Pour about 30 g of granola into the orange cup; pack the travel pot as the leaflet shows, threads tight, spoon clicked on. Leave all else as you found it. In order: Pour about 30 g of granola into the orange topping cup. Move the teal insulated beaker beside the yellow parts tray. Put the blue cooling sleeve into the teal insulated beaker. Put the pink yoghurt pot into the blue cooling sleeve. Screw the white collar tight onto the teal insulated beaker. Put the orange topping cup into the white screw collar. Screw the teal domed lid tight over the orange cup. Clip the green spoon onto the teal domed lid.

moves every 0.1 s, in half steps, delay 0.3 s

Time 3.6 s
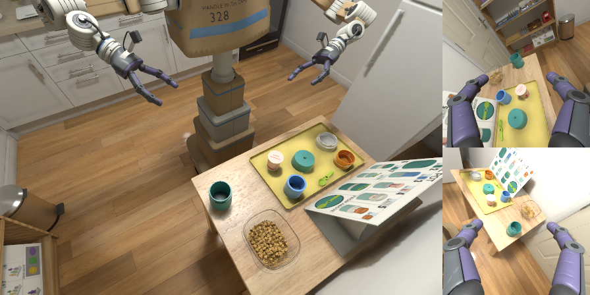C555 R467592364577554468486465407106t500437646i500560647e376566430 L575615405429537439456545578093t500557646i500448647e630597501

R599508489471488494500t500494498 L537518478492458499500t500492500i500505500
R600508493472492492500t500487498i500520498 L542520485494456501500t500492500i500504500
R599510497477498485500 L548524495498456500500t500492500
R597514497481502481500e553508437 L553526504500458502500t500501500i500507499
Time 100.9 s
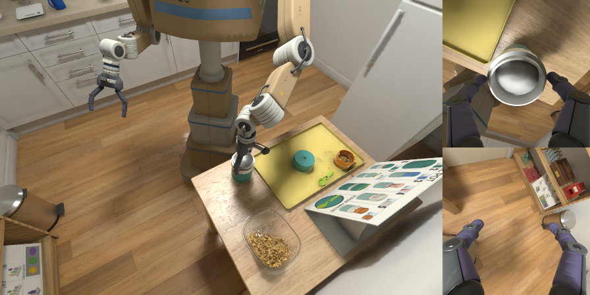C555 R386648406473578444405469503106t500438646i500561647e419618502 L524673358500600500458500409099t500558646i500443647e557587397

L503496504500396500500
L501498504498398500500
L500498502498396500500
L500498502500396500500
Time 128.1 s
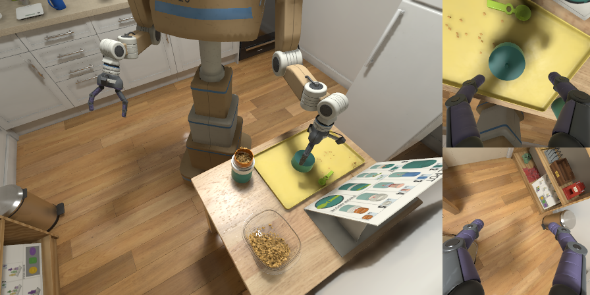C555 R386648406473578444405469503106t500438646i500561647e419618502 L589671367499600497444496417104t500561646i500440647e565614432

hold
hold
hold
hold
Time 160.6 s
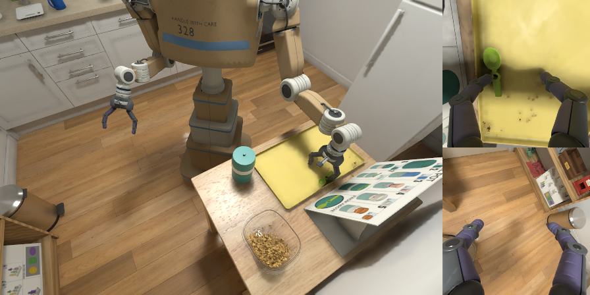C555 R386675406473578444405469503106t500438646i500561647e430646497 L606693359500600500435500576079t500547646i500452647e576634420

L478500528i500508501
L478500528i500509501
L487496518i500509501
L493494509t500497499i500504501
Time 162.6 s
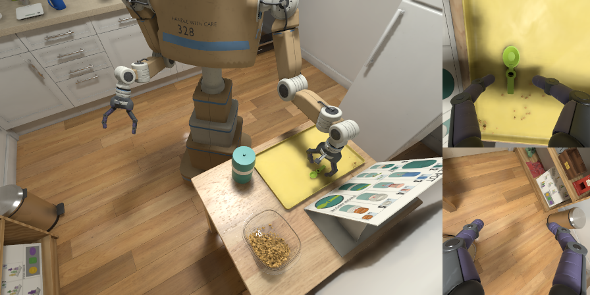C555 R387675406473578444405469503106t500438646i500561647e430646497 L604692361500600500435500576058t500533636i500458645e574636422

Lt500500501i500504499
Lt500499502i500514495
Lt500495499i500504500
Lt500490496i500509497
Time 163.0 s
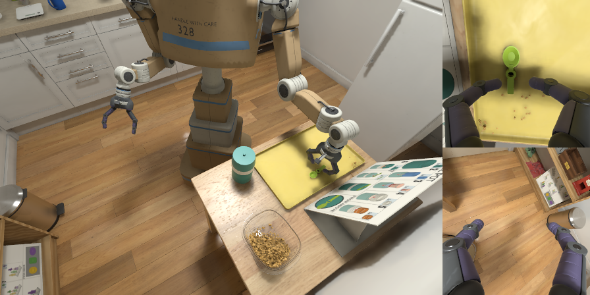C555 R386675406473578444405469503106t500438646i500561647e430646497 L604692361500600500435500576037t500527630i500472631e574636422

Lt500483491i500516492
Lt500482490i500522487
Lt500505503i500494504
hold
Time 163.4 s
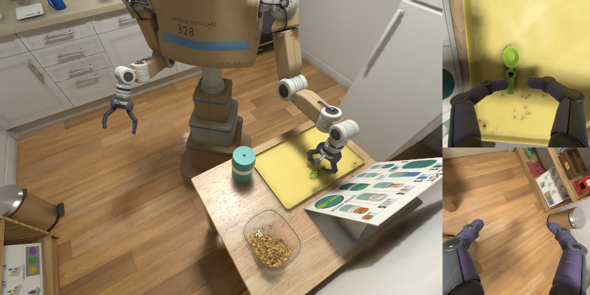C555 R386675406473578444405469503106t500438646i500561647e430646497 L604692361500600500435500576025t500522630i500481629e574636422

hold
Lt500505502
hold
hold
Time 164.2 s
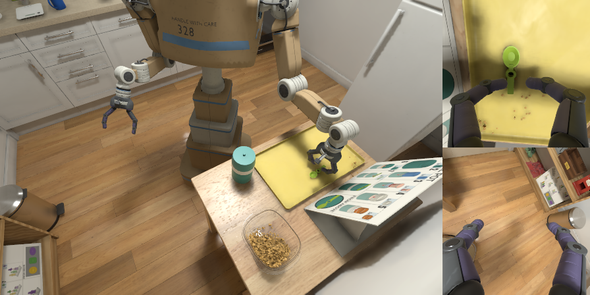C555 R386675406473578444405469503106t500438646i500561647e430646497 L604692361500600500435500576026t500522630i500479631e574636422

L500512498
L498510502
hold
L500500502
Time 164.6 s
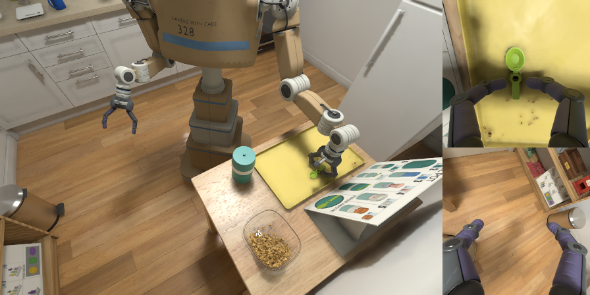C555 R387675406473578444405469503106t500438646i500561647e430646497 L605696359500600500441500581027t500522630i500479631e576634420

hold
hold
hold
hold
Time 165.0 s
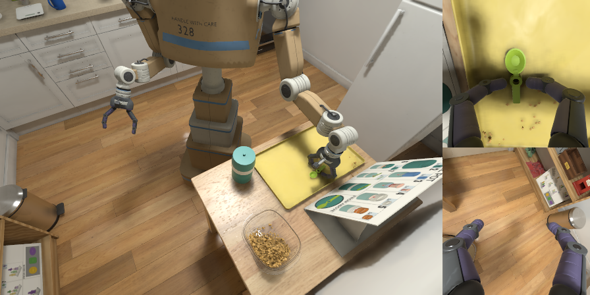C555 R387675406473578444405469503106t500438646i500561647e430646497 L605698359500600500441500581027t500522630i500479631e576634420

L498498502t500494500i500505500
hold
Li500505500
L498496502t500497500i500505500
Li500505500
Lt500502499i500501499
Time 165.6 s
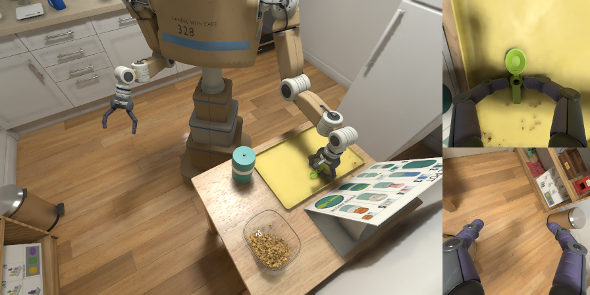C555 R387675406473578444405469503106t500438646i500561647e430646497 L605698359500600500441500581018t500517630i500482631e576634420

L498498502t500500498i500503497
Lt500498497i500506496
L498498502t500497498i500505497
L498498502t500497499i500505499
Li500504499
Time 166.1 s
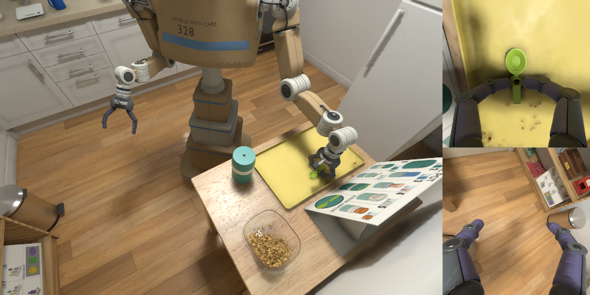C555 R386675406473578444405469503106t500438646i500561647e430646497 L605698359500600500441500581016t500517630i500485630e576634420

L498500502
hold
L500498502
hold
hold
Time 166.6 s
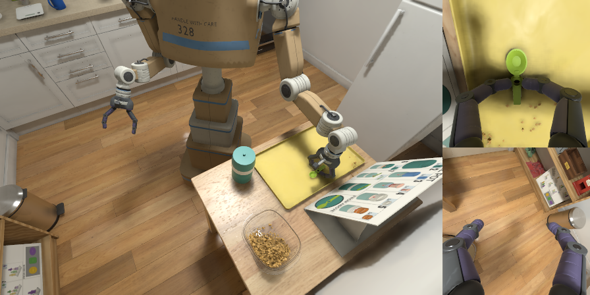C555 R386675406473578444405469503106t500438646i500561647e430646497 L605698359500600500441500581014t500516629i500486630e576634420

L498498502
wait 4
R498494502e500496498 L498494502
R498482502e500484498 L498482502e500482498
R498466502e500468498 L500466502e500466498
R500454502e494460499 L500452502t500497499i500505498e500458498
R500446502e476460500 L498442502t500496499e500456498
R498446502e478460499 L498444502e500456498
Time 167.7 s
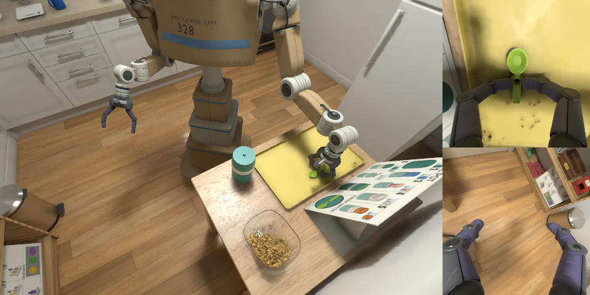C555 R386673406473578444405469503106t500438646i500561647e430644497 L605696359500600500441500581013t500516629i500486630e576633420

R498456502e491460497 L498452502i500506498e500456498
R498460500e500460498 L498458502e500458498
R498460502e502460498 L498458502e502458498
R499456504e500458498 L498456502e502456498
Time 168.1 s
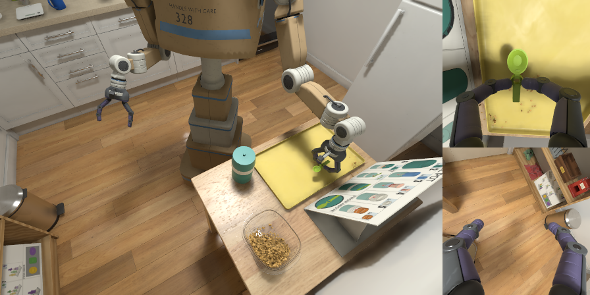C555 R386662406473578444405469503106t500438646i500561647e427636497 L605685359500600500441500581013t500516630i500486630e576624420

R500458502e502458498 L500456502e500456498
R498458502e498460498 L498454502e500458498
R498458502e498460498 L498454502e500458498
R498466502e514458498 L499464504e500458498
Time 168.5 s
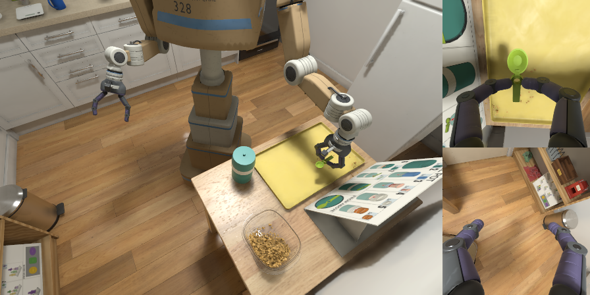C555 R386653406473578444405469503106t500438646i500561647e427627497 L605677359500600500441500581013t500516630i500486631e576615420

R498478502e526464496 L498478502e499464496
L498490502
hold
hold
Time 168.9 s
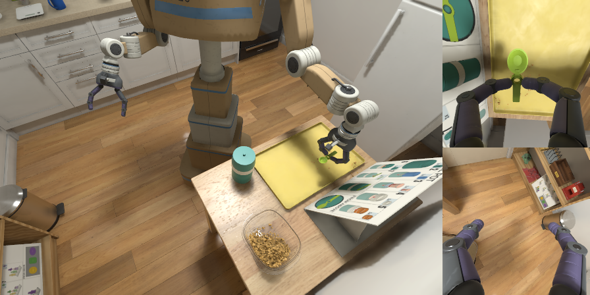C555 R386646406473578444405469503106t500438646i500561647e428618497 L605669359500600500441500581013t500516630i500486631e576606420

hold
hold
L498488502
L498482502
L498476502
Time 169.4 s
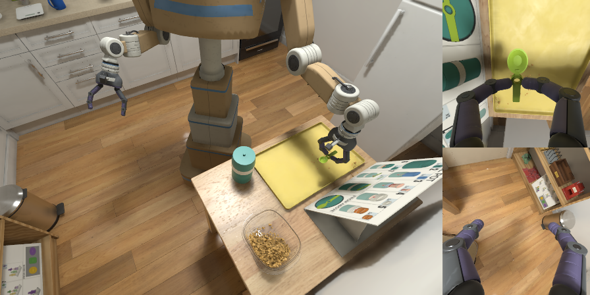C555 R386645406473578444405469503106t500438646i500561647e430616497 L605669359500600500441500581013t500516630i500486631e575604420

L498472500
L488464490500498500500
L475456482500494500500
L446456478500492500500
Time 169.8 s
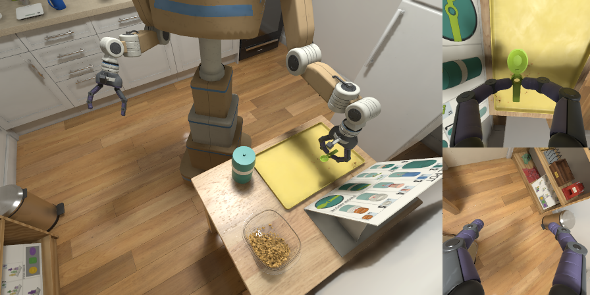C555 R386645406473578444405469503106t500438646i500561647e430615497 L605667359500600500441500581013t500516630i500486631e575604421

L420464482500492500500
L405472486500490500500
L401478491500490500500
L402484495500490500500
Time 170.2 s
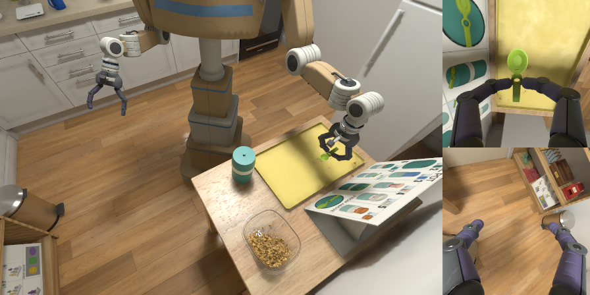C555 R386645406473578444405469503106t500438646i500561647e430615497 L599658355500600500438500579013t500516630i500486631e573603419

L400486497500490502500
L398488498500490502500
L399490499500490502500
L399492499500490500500
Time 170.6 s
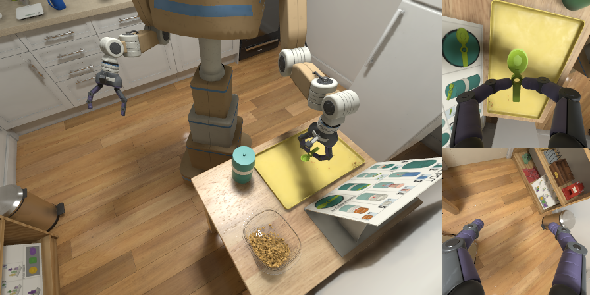C555 R386645406473578444405469503106t500438646i500561647e430615497 L579654353501600500433501574013t500516630i500486631e566605419

L401494501500490500500
L402498505500492502500
L400498507500490502500
L401500511500490502500
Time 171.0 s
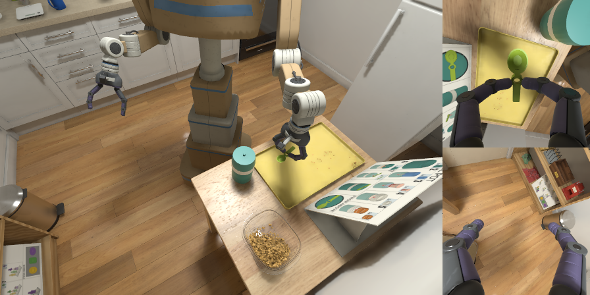C555 R386645406473578444405469503106t500438646i500561647e430615497 L557652352501600500427501569013t500516630i500486631e559605419

L405504515500490500500
L425506524498492500500
L448508528498494502500
L473506520
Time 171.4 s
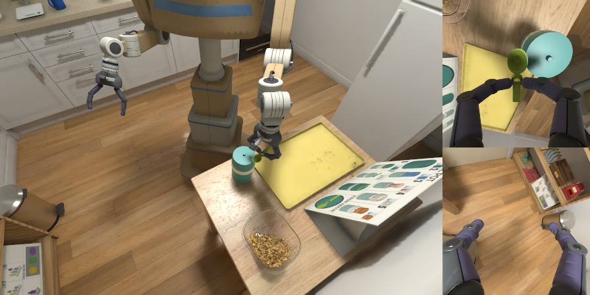C555 R386645406473578444405469503106t500438646i500561647e430615497 L536653353501600500423500563013t500516630i500486631e551604418

hold
hold
hold
hold
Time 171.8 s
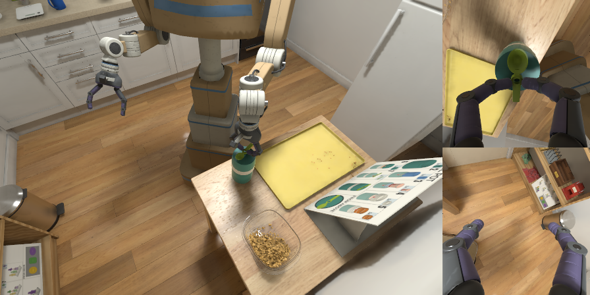C555 R386645406473578444405469503106t500438646i500561647e430615497 L523655357500600500420501559013t500516630i500486631e547605420

hold
L505498503
hold
hold
hold
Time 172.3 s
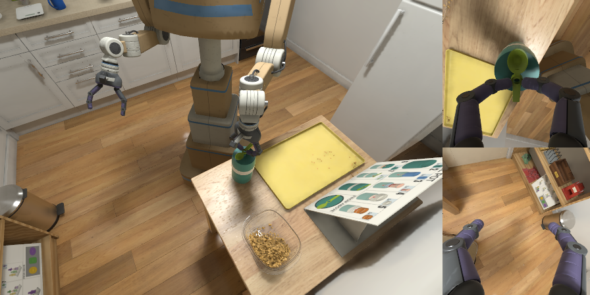C555 R386645406473578444405469503106t500438646i500561647e430615497 L523655357500600500420500560013t500516630i500486631e547605420

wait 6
L500498502502500498500
L500502502503500495500
L500506502505500495500
L500506502507500495500
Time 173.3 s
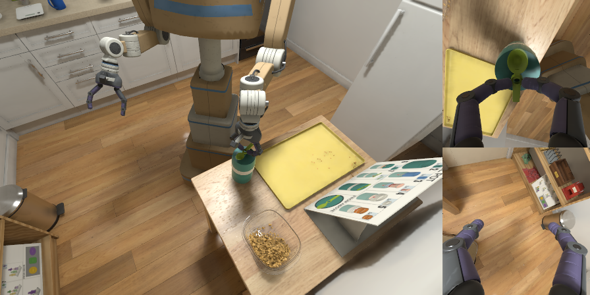C555 R386645406473578444405469503106t500438646i500561647e430615497 L524655357500600500420500560013t500516630i500486631e547605420

L498506502505500495500
L498506502
L500508502
L500508502500500500500
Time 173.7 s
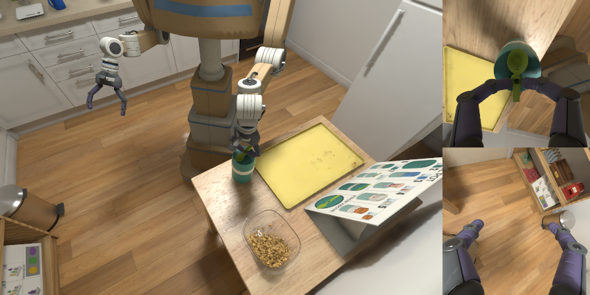C555 R386645406473578444405469503106t500438646i500561647e430615497 L524657357504600504420501560013t500516630i500486631e546604418

L500506502
L500506502
L500506502
L502508502
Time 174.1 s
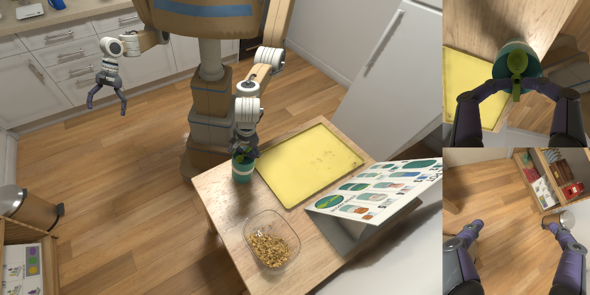C555 R386645406473578444405469503106t500438646i500561647e430615497 L524659357505600505420501560013t500516630i500486631e545603417

L502506502
L500496502
hold
hold
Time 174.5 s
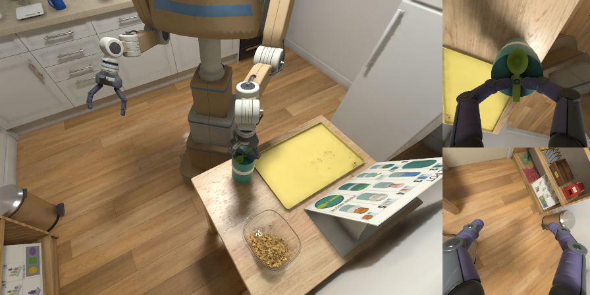C555 R386645406473578444405469503106t500438646i500561647e430615497 L524660357505600505420501560013t500516630i500486630e545603417

hold
hold
Li500507496
L502500502t500492496i500513492
L502504502t500486492i500521485
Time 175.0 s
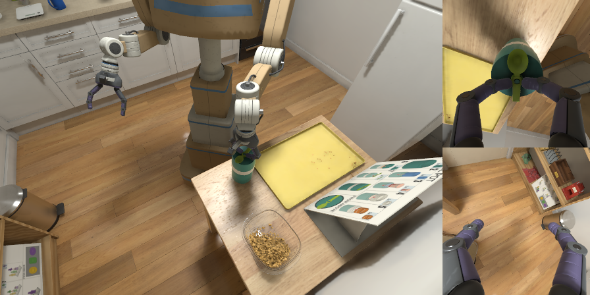C555 R386645406473578444405469503106t500438646i500561647e430615497 L524660357505600505420501560013t500516630i500486631e545603417

L501508504t500483490i500526481
L502512502
L502516502t500483490
L502518502
L503520504t500483490
L503520504
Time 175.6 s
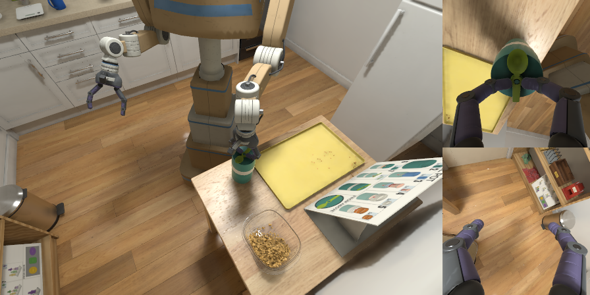C555 R386645406473578444405469503106t500438646i500561647e430615497 L523660357505600505420501560013t500516629i500486630e544603417

L502520502
hold
L502516502
L502508502
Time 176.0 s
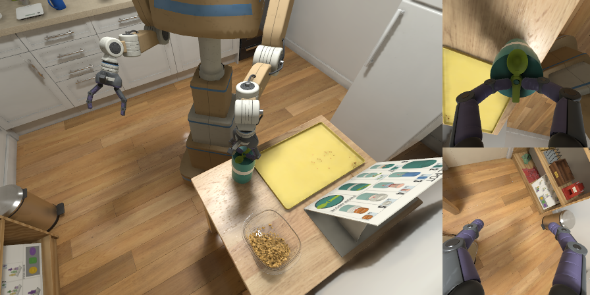C555 R386645406473578444405469503106t500438646i500561647e430615497 L523661357505600504420501560013t500516629i500486629e544603417

L502502502
L502496502
L503492504
hold
Lt500482488
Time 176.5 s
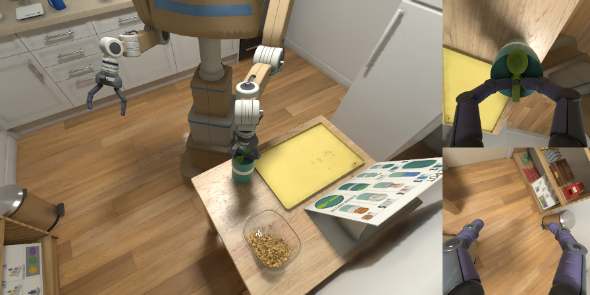C555 R386646406473578444405469503106t500438646i500561647e430616497 L523661357505600505420501560013t500516629i500486630e544603417

L500494502
hold
hold
Lt500480485i500529476
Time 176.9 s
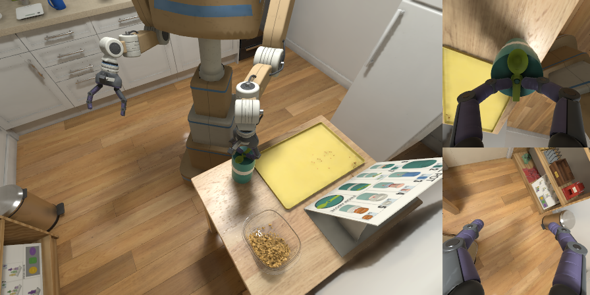C555 R386646406473578444405469503106t500438646i500561647e430616497 L524660357505600505420501560012t500516630i500487631e545603418

L500496502t500484489i500524483
Lt500494497i500509495
Lt500501500i500499500
Lt500504500i500497500
Lt500506500i500494500
Lt500510500i500489500
Lt500506500
Li500494499
hold
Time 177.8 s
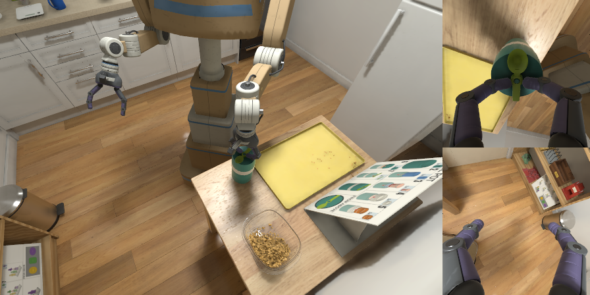C555 R386645406473578444405469503106t500438646i500561647e430615497 L523660357505600505420501560018t500519631i500484631e545603417

hold
L502496502t500504500i500496500
L502484502t500510504i500484511
L502470502498498500500t500514511i500485513
L513462506490490500500t500515513i500488511
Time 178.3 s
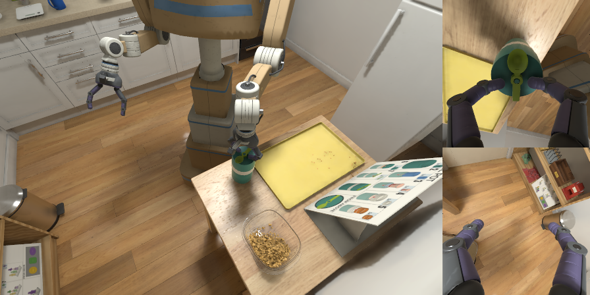C555 R386645406473578444405469503106t500438646i500561647e430615497 L523660357505600505420501560032t500525631i500476631e545603417

L524460510480482501500t500510510i500493506
L535464515476478504500
L541468516474478504500
L543472516475478506500
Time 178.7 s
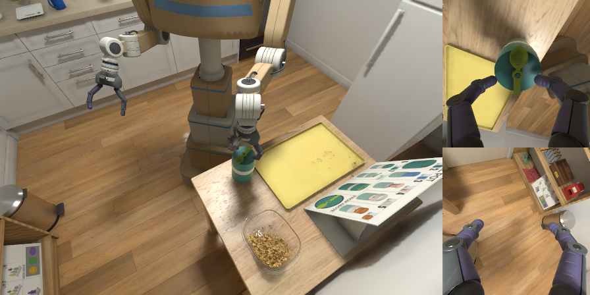C555 R386645406473578444405469503106t500438646i500561647e430615497 L525655357505600502418503557061t500539640i500460642e547604418

L543476516475476506500
L545478517475476508500
L545478517475478508500
L545480515475480508500
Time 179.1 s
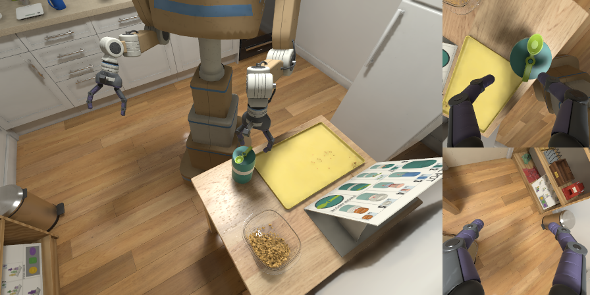C555 R386645406473578444405469503106t500438646i500561647e430615497 L532648360503599483410509542070t500543645i500457645e559610426

L545480515475480510500
L545480517476478512500
L543482518476480512500
L543482516474482514500
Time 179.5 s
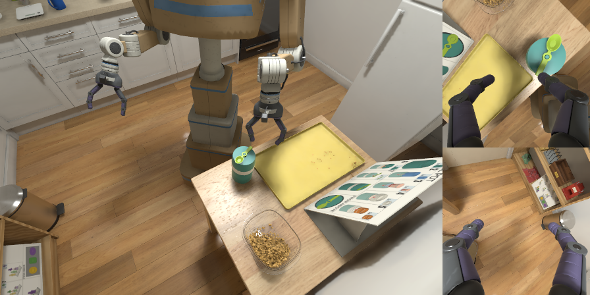C555 R386645406473578444405469503106t500438646i500561647e430615497 L542644362501594465404510525070t500543645i500457645e571612436

L543484516476482514500
L530490512485486506500
hold
hold
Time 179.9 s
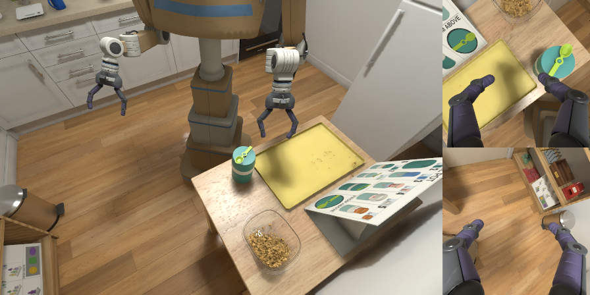C555 R386645406473578444405469503106t500438646i500561647e430615497 L550640365498587451401504511070t500543645i500457645e574614451

hold
hold
L501498504
hold
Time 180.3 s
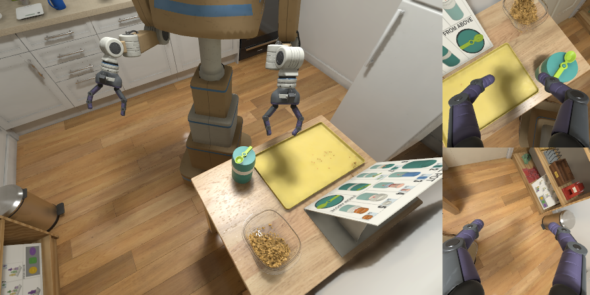C555 R386645406473578444405469503106t500438646i500561647e430616497 L555639366498582443400500503070t500543645i500457645e571615457

hold
hold
hold
hold
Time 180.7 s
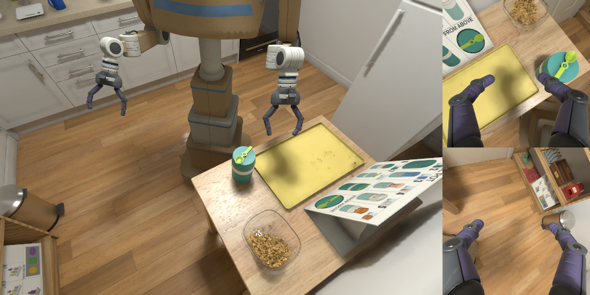C555 R386645406473578444405469503106t500438646i500561647e430616497 L555639366499582443400500503070t500543645i500457645e571615457

hold
hold
hold
hold
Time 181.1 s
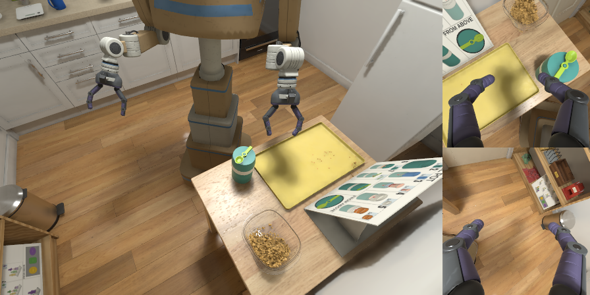C555 R386645406473578444405469503106t500438646i500561647e430616497 L555639366499582443400500503070t500543645i500457645e571615457

hold
hold
hold
hold
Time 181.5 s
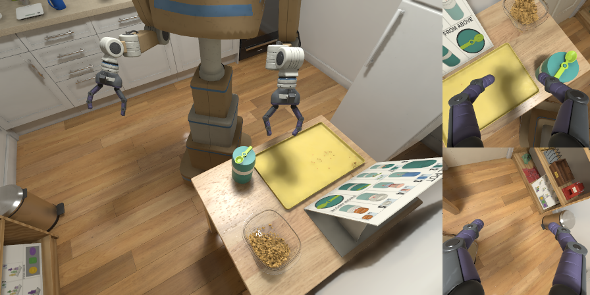C555 R386645406473578444405469503106t500438646i500561647e430616497 L555639366499582443400500503070t500543645i500457645e571615457

done
